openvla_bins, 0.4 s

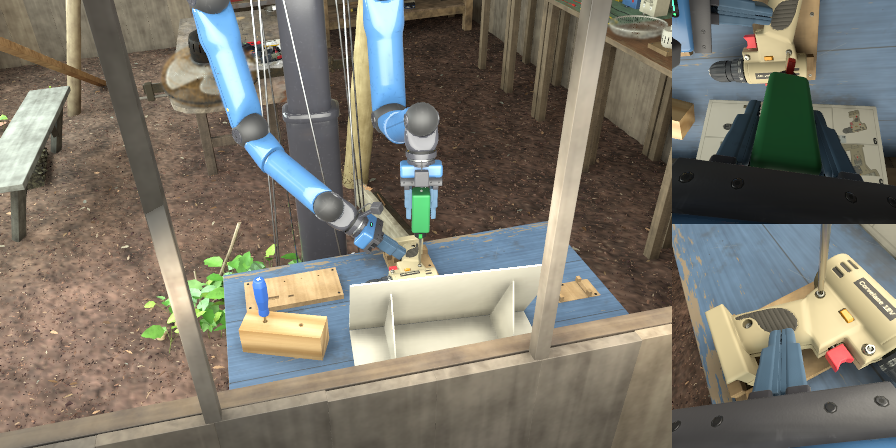R 165 74 1603, 82 53 21, -16 57 -80, 0. L 201 -28 1464, 4 93 37, 100 -1 -10, 46. Base. Camera 1854, -7 -82 -56

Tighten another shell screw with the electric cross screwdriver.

128 128 128 128 128 128 14 128 131 130 128 128 128 98 128 128 128
